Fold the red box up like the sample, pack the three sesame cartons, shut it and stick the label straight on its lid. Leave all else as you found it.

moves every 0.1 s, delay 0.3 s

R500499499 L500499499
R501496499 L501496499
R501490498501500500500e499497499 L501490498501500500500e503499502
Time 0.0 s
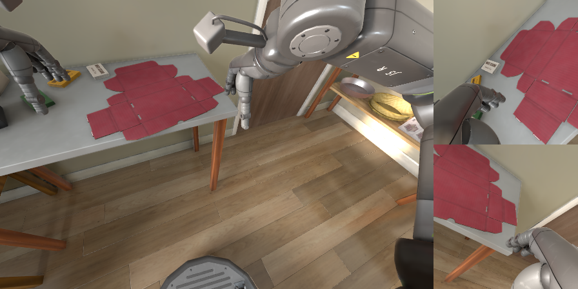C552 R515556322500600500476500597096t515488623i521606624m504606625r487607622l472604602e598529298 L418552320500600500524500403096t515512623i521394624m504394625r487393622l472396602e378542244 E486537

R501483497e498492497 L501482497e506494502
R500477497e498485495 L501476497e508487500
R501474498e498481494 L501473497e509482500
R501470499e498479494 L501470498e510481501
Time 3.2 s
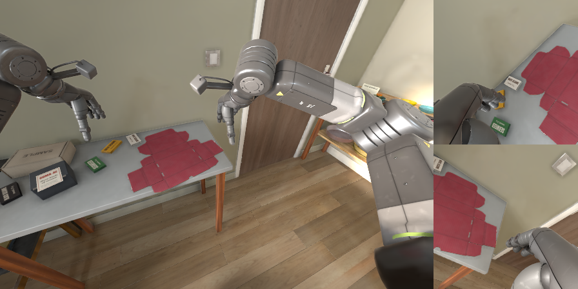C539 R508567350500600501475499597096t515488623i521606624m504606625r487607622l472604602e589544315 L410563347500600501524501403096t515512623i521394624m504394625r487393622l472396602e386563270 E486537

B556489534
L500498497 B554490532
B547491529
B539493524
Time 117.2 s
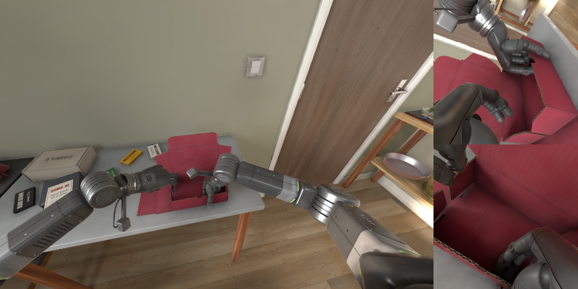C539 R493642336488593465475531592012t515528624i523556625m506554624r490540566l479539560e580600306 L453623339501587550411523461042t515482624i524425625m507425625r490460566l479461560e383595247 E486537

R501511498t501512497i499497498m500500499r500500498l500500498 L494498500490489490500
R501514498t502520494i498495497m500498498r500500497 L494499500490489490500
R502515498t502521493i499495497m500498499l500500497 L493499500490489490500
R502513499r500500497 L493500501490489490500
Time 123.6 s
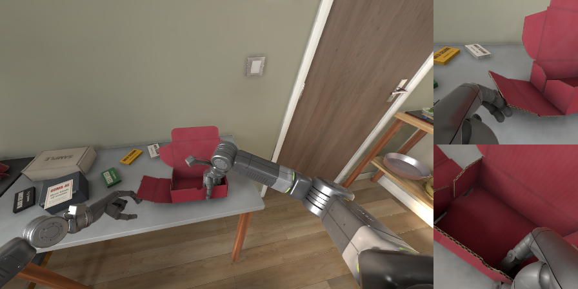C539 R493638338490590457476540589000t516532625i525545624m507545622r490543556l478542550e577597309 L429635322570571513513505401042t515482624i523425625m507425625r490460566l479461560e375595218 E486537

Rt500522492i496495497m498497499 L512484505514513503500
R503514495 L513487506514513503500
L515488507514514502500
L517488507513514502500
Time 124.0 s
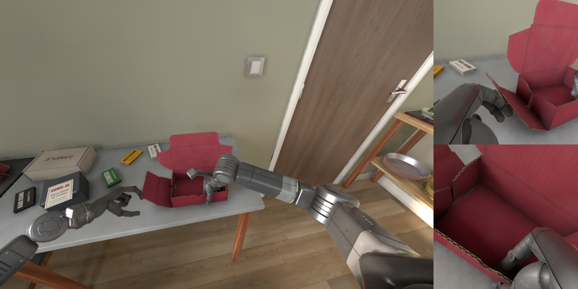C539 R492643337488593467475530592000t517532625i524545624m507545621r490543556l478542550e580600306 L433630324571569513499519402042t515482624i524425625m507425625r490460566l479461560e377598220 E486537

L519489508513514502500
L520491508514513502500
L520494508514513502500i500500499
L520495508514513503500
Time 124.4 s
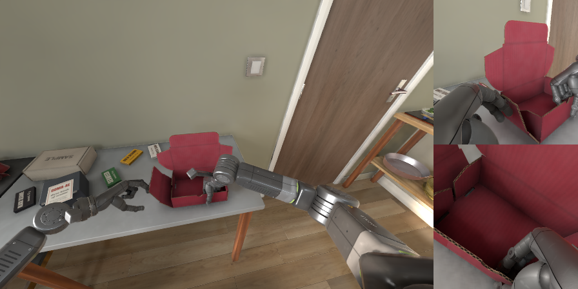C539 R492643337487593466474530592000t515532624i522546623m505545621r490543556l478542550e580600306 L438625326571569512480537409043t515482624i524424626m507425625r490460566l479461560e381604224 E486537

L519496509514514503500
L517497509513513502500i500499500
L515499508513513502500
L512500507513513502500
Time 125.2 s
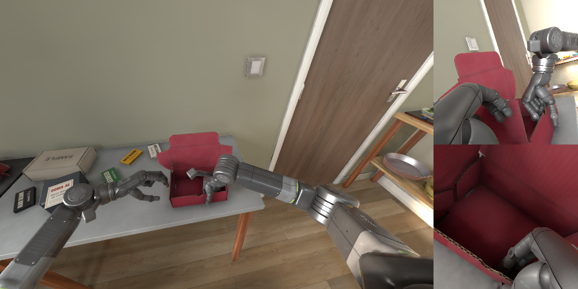C539 R492643337487593466474530592000t515532624i522546623m505545621r490543556l478542550e580600306 L452622332571569512448564444042t515482624i524425625m507425625r490460566l479461560e394613239 E486537

L511505508512513504500i500497501
L512507507510512507500
L511508505507509510500
L510509504503506515500e498487513
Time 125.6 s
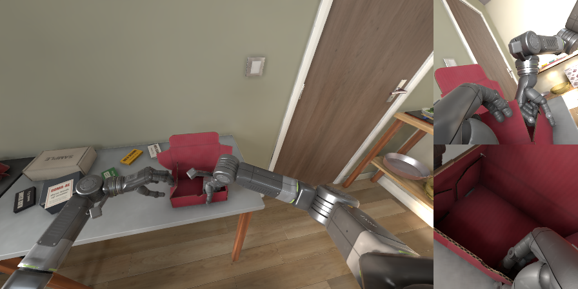C539 R492643337487593466474530592000t515532624i522546623m505545621r490543556l478542550e580600306 L456623335571569513437571468042t515482624i524425625m507425625r490460566l479461560e400614249 E486537

L509509503500504518500e494486511
L508508502498502519500e493486510
L507508501497500520500i500501500m499500501
L506506502497499519500
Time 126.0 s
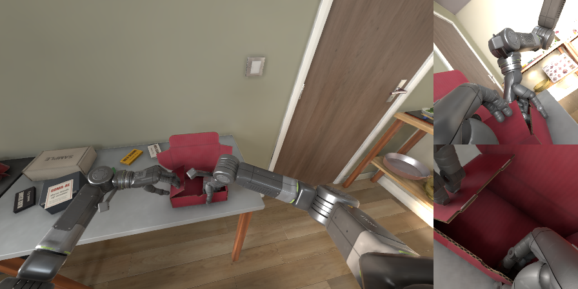C539 R492643337487593466474530592000t515532624i522546623m505545621r490543556l478542550e580600306 L460626337563577511424564485043t515482624i524423626m507424625r490460566l479461560e402611256 E486537

L506505502497500519500m500499501
L506505502497500519500m500499501
L506505501497500519500i500501500
L505505501497500520500
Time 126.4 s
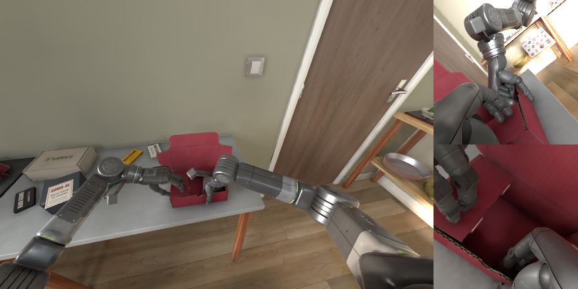C539 R492643337487593466474530592000t515532624i522546623m505545621r490543556l478542550e580600306 L461630337540591507410541484043t515482624i524423626m506425625r490460566l479461560e400605260 E486537

L504505501497500518500
L503503501498500512500
hold
hold
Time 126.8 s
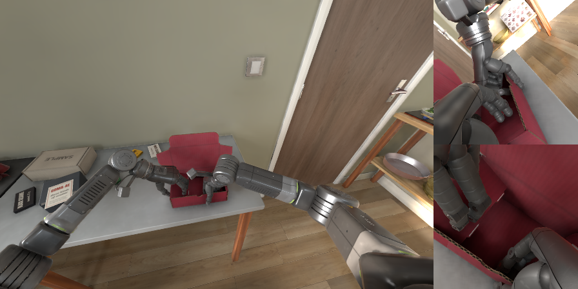C539 R492643337487593466474530592000t515532624i522546623m505545621r490543556l478542550e580600306 L462632337514599503402514483043t515482624i524424626m506424626r490460566l479461560e400599266 E486537

hold
Rt503530488i497490496m500493497l500500501 L499503501505499503500i500506499
Rt504532486i497489495m500492496 L499506501510499506500
Rt504533486i497488495 L498508501513499508500i500503499m500501499
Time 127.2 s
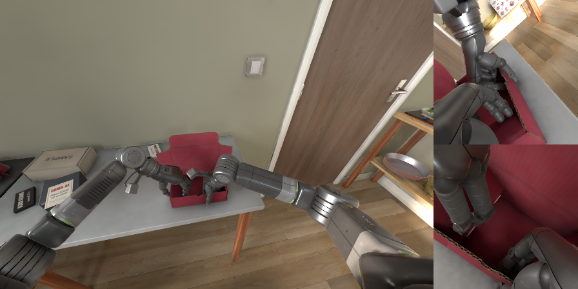C539 R492643337487593466474530592000t515532624i522546623m505545621r490543556l478542550e580600306 L462633337503600501401503483044t515482624i524424626m506424626r490460566l479461560e401597269 E486537

L497508502514499508500t500492499i499504499m500505498r500499499l500499499
L497508502514498509500m500504499r500499498l500499498
L497508502514498509500i499503500
R504514495500500499500 L498508502513499508500t500496500i499504500m500502500r500500498l500500498
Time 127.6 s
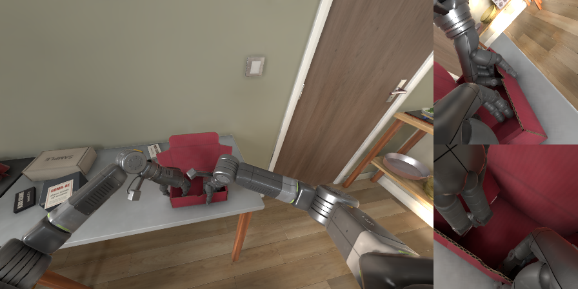C539 R492643337487593466475530592000t515532624i522545624m505545621r490543556l478542551e580600306 L462635338496599512402498482042t515482624i524427625m506424626r490460566l479461560e399598267 E486537

R504514495502500499500 L498508502512499508500m500502500
R504514495503499499500 L499505502508499505500t500497500i500504500m500503500
R504514495503499499500 L499503501t500497500i500504500m500503500
R504514495503500499500 Lt500496500m500503500
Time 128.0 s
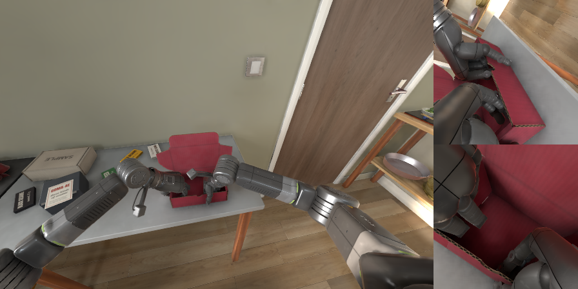C539 R492643337486594468475528593000t515532624i522545624m505545621r490543556l478542551e580601306 L460637339484594531403490479032t515475623i523429625m506428625r490459564l478460558e397600263 E486537

R504514495503500498500 L499501501t500495499i500504499m500503499r500500499l501500499
Lt501494498i500505499m500504499
L499501501t501493498i499506499m500504499
Lt501492498r500499499l500499499
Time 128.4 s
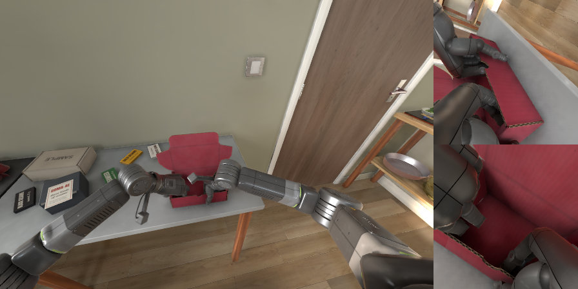C539 R492643337485595474474521594000t515533624i522545624m505544621r490543556l478542551e582601305 L460638339480590537403488477026t515473624i523432625m506431625r490460563l478461557e396601261 E486537

Li499507499m500502500
Lt501490498m500503499r500499499
L499500501501501499500t501489497i499508498m500504499r500500499l500500499
L499500501501501498500t501488497i499509498m500505499
R503514496499500498500 L499500501500501497500t501487497i499510498r499500498l500500499
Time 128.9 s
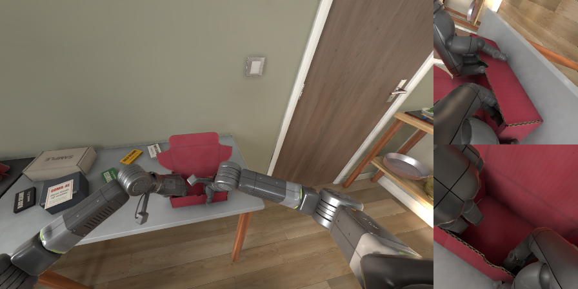C539 R492643337485596476474519595000t516533624i522545624m505544621r490543556l478542551e582602304 L460639339480591537403488477022t515471623i523433625m506435624r490459562l479460556e396601261 E486537

L500501501500501498500t501486496m500506498
L499501500500501498500t501484495i499511497l500500499
L499501500500501498500t502482495i498512497m500507498r500499499
L499501500500501498500t502481494m500508497
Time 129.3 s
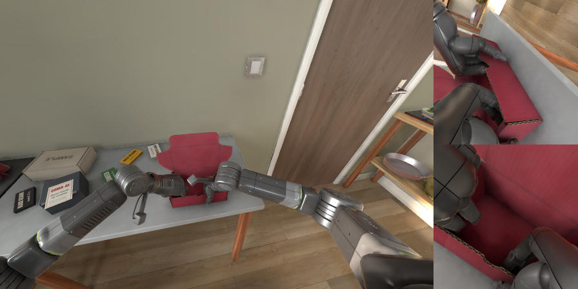C539 R492643337485596476474519595000t516533624i522545624m505544621r490543556l478542551e582602304 L459638339483591538403491479019t515470623i524435625m506436624r490459560l478460555e395601260 E486537

L499501500500501498500t502481494i498513496m499509497r500499499l501500499
L499501500500501498500t502479493i498514496m499510496
L499501500500501498500
L500500501500501498500t503478492i498514495m500510496r500500499l500499499
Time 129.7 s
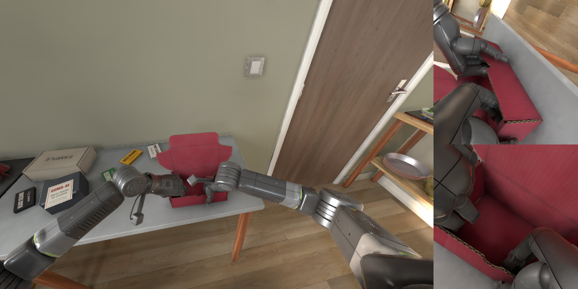C539 R492643337485596476474519595000t516533624i522545624m505544621r490543556l478542551e582602304 L459638339486591539402494480018t515469623i523435626m506437624r490458559l478460554e395601259 E486537

Lt503478491i499513495m500509496
Lt503478491m500509496r500499499l500499499
Lt503478492i499510497r500499499
Lt503478491m500508497r500499499l500500499
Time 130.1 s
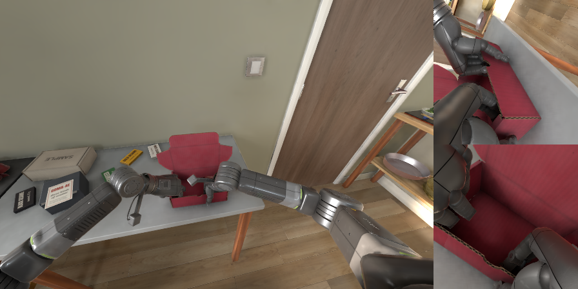C539 R492643337485596476474519595000t515533624i522545624m505544621r490543556l478542551e582602304 L458639339489591539402496481008t515464622i523442624m506442623r490458558l478459553e394602258 E486537

Lt504476490i498510496m499509496r500500499
L504502500t503480492i498509497m499508497r500500499
R503514496 L503505499t502483494i499507497m499506497
L502509498t502485495i499505498m500504498
L502512499t503487496m500503498l500499499
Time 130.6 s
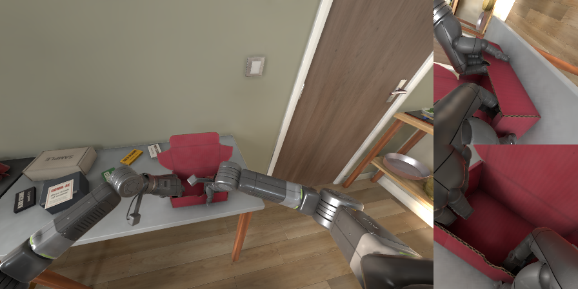C539 R492643337485596476474519595000t515533624i522545624m505544621r490543556l478542551e582602304 L458639339489591539402497481004t515463622i523444624m506444623r490457557l478459552e394602258 E486537

L502515499t503488497i499504499m500503499
L502517499t504489497i500504499m500503499
L502518499t503489497m500502500
L501519499m500501500
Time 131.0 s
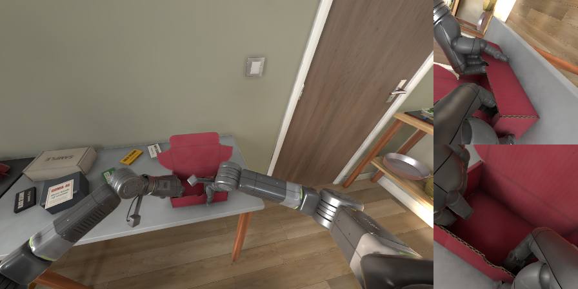C539 R492643337485596477474519595000t516533624i522545624m505544621r490543556l478542551e582602304 L458639339489591540402497481004t514463622i523444624m506443623r490457556l478458551e394602257 E486537

L501521499i500502499
L501523499t503489497
L501524499r500500501
L501525498
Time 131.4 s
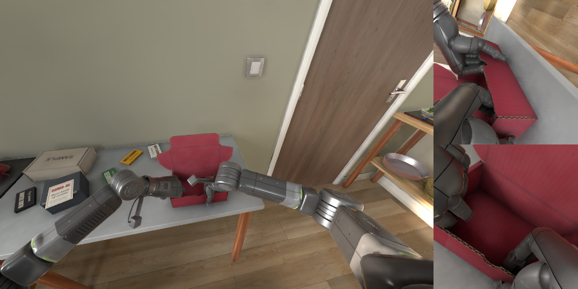C539 R492643337485596477475519595000t516533624i522545624m505545621r490543556l478542551e582602305 L458641340490591541402498481005t513465623i523445624m506444623r490457555l478458551e394603257 E486537

L500526498
hold
L500521498
L500514498
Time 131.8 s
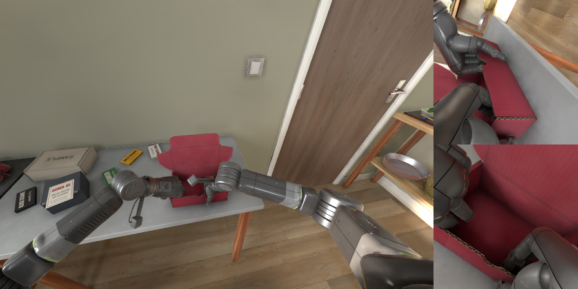C539 R492643338485596477475519595000t516533624i522545624m505545621r490543556l478542551e582602305 L459641341490590542402498481006t513466623i523446623m506445623r490457554l477458550e394603258 E486537

L500510498
hold
L501510498
hold
hold
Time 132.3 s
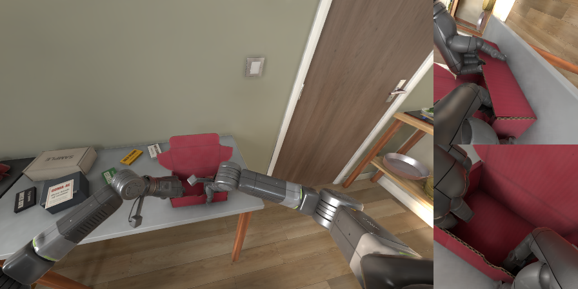C539 R492643337485596477474519595000t516533624i522545624m505545621r490543556l478542551e582602305 L458641340489591541402497481006t513466623i523446623m506445623r490457554l477458550e394603257 E486537

R503515497496499498500 L501504498t501494499i500501500r500500501
R503515497494499498500 L501500498t500501500i500501500m500501500r500500501
R503515498493500497500 L501499499i500499500m500499500r500500499
R502515498493500497500 L500499499t500502500i500499500m500498500r500500499
R503515498493500497500 L499499499t500502500i500497500m500497500
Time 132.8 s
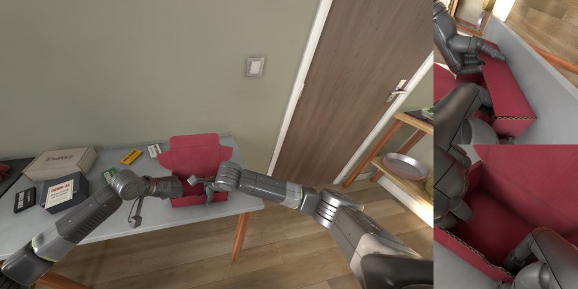C539 R492643337485596477474519595000t516533624i522545624m505545621r490543556l478542551e582602305 L458641339489591541402497481006t513466623i523445623m506444623r490456554l477458550e394603257 E486537

R503514498493500497500 L498498500t500503500i500497500m500497500
L499491501498500500500t501507500i500490500m500491501r500500503l501502503
R503514497 L500482502496500501500i500488501m500491501r500502504l500501503
L501475502493499501500m500492501r500503508l501503505
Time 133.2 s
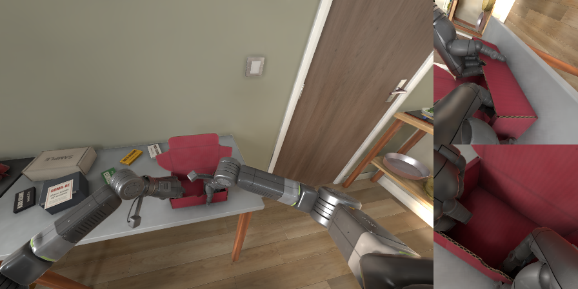C539 R492643337486594469474527593000t515532624i522544624m505544621r490543556l478542551e581601305 L458640338489591539402497481010t513468624i523443624m506442623r490457554l477458550e394602257 E486537

L500474502491498500500t501502500i500496501m500496501r500501504l501501505e501483517
L500474503489496497500r500501506l501500503
L497476503489494495500t501501501r500501505l500499503
L483481502491492491500r500502503l500500502
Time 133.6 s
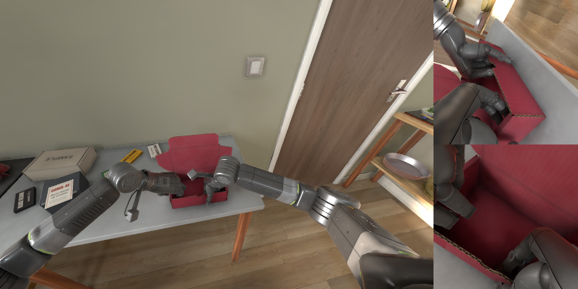C539 R492643337486594467475529592000t515532624i522544624m505544621r490543556l478542551e580601306 L458634338488593534402495481027t514474624i523431625m506433624r490459559l478459554e393599260 E486537

L467487501492489488500m500499500r500500502
L459492502493488486500
L462493506493488486500l501501501
L467494510493488487500
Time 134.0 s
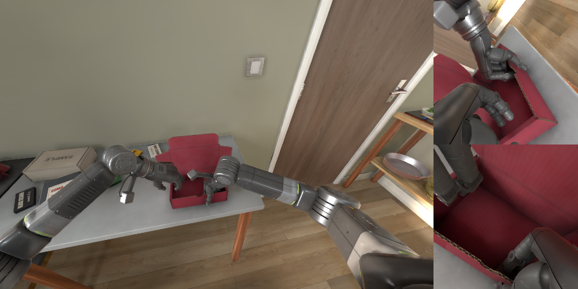C539 R492643337486594467474529592000t515532624i522544624m505544621r490543556l478542551e580601306 L456625338493598520403499474029t515476624i523431625m506431625r490460565l478460558e393594264 E486537

L471495513493488487500
L475496516493488487500
L478496519493489487500
L484496522494488487500
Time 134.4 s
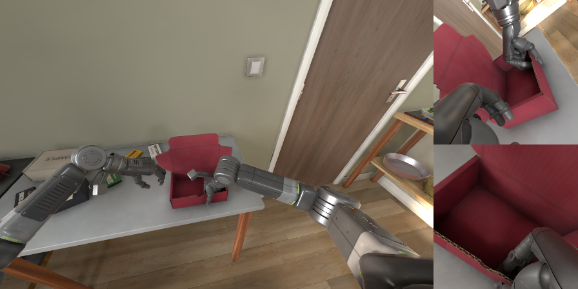C539 R492643337486594467475528592000t515532624i522544624m505544621r490543556l478542551e580601306 L441621340510599511411514457030t515476625i523431625m506431625r490460566l479461559e387594257 E486537

L487496526495487487500
L489497535498486487500
L490498541500486489500
L495500529500491493500
